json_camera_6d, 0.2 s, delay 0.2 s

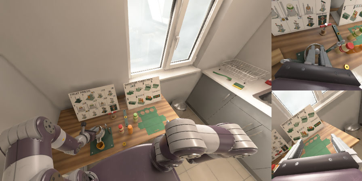R 289 249 685, -8 -47 88, 96 21 20, 94. L -310 300 705, 11 -1 99, 99 10 -11, 16. Base. Camera 876, 0 -71 -71
{"right": {"position": [0.289, 0.249, 0.685], "rotation": [0.282, -0.858, -0.429, 0.956, 0.213, 0.202], "gripper": 0.094}, "left": {"position": [-0.310, 0.300, 0.705], "rotation": [0.103, -0.994, -0.017, 0.989, 0.105, -0.107], "gripper": 0.016}, "base": [0.000, 0.000, 0.000]}

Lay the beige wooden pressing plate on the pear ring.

{"right": {"position": [0.289, 0.249, 0.685], "rotation": [0.281, -0.859, -0.429, 0.956, 0.213, 0.201], "gripper": 0.094}, "left": {"position": [-0.309, 0.302, 0.708], "rotation": [0.104, -0.994, -0.018, 0.989, 0.105, -0.106], "gripper": 0.000}, "base": [0.000, 0.000, 0.000]}
